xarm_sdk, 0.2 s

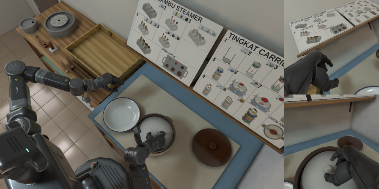R 490 -93 166, 34 52 -78, 84 -55 0, 25, tips 15 19 124, 15 76 125, 6 43 74, -9 40 66, -21 39 59. L 494 222 225, 55 -32 -77, -79 9 -60, 25, tips 15 -19 124, 15 -74 125, 7 -44 75, -10 -40 66, -21 -39 59. Base. Camera 271 -315 1140, 28 40 -87, 78 -62 -4
right.set_servo_cartesian([490.4, -92.8, 165.6, 179.8, -38.5, 56.8])
right.set_gripper_position(226)
right.move_thumb(15.0, 19.0, 124.1)
right.move_index(15.0, 75.6, 125.4)
right.move_middle(6.1, 43.2, 74.3)
right.move_ring(-9.5, 39.8, 65.6)
right.move_little(-21.5, 39.1, 59.5)
left.set_servo_cartesian([494.1, 221.8, 225.4, -142.1, -11.9, -105.4])
left.set_gripper_position(220)
left.move_thumb(14.9, -19.3, 123.9)
left.move_index(15.4, -74.5, 125.2)
left.move_middle(6.5, -43.8, 74.5)
left.move_ring(-10.1, -40.4, 66.2)
left.move_little(-21.0, -39.3, 59.4)
base.move(0.0, 0.0, 0.0)

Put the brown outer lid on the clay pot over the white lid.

right.set_servo_cartesian([510.0, -118.0, 185.9, 180.2, -38.8, 54.3])
right.set_gripper_position(286)
right.move_thumb(15.1, 13.8, 124.0)
right.move_index(14.9, 78.9, 125.3)
right.move_middle(6.2, 43.2, 73.9)
right.move_ring(-9.5, 39.4, 65.6)
right.move_little(-21.3, 39.2, 59.5)
left.set_servo_cartesian([494.2, 221.6, 225.2, -142.1, -11.8, -105.4])
left.set_gripper_position(223)
left.move_index(15.4, -74.3, 125.2)
left.move_middle(6.6, -43.8, 74.6)
left.move_ring(-10.1, -40.5, 65.8)
left.move_little(-21.3, -39.4, 58.9)
